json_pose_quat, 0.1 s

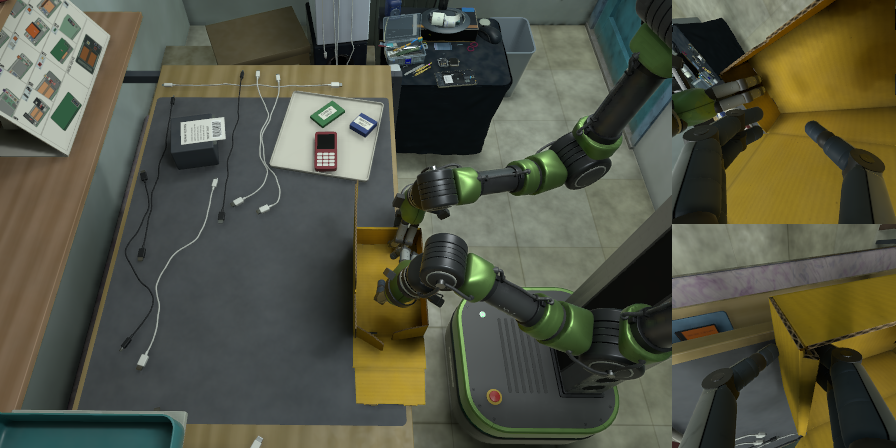R 496 -112 822, 27 25 -93, 0 97 26, 8, tips 0 -14 144, 12 12 146, -12 12 147. L 522 21 921, 13 -59 -80, 55 71 -43, 46, tips 0 32 146, 12 -31 147, -12 -31 147. Base. Camera 623 476 1890, 1 -51 -86, -100 -1 -1
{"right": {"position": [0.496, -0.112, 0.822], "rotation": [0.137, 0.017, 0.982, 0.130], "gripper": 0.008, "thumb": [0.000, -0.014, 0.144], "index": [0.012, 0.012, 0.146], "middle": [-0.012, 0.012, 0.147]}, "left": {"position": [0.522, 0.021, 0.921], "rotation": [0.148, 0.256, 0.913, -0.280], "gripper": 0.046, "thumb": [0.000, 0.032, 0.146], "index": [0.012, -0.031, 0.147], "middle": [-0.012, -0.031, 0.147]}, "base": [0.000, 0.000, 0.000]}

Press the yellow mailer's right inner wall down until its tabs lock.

{"right": {"rotation": [0.137, 0.017, 0.982, 0.131], "gripper": 0.000, "thumb": [0.000, -0.012, 0.144], "middle": [-0.012, 0.008, 0.146]}, "left": {"position": [0.527, -0.005, 0.917], "rotation": [0.110, 0.169, 0.943, -0.266]}}
